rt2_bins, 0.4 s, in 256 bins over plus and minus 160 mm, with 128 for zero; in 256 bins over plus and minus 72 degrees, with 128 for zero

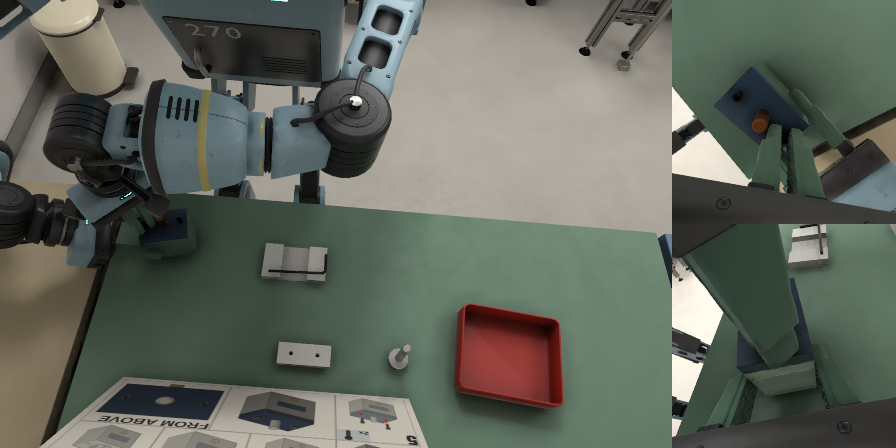R 451 -106 31, -19 80 -57, 97 23 0, 48. L 452 -109 85, 2 2 -100, 73 -69 0, 8. Base. Camera 769 176 740, -46 1 -89, -7 100 5

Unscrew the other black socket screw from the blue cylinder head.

0 128 128 128 128 128 128 167 128 128 128 127 127 185 226 128 128 128
